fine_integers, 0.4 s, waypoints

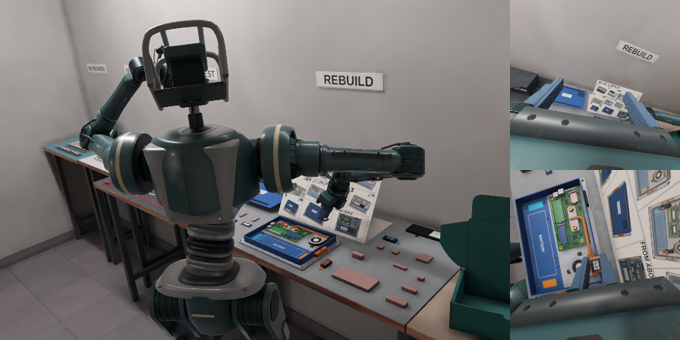R 374 -284 94, 27 40 -87, 82 -58 -1, 19. L 425 134 583, 74 -56 -37, -57 -82 11, 110. Base. Camera -1056 -421 811, 91 23 -34, 21 -97 -11
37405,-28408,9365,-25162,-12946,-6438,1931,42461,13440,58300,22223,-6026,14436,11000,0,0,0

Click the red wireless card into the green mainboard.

43321,-15295,8929,-25081,-13124,-6393,937,42458,13427,58276,22216,-6027,14435,11000,-4,26,-4
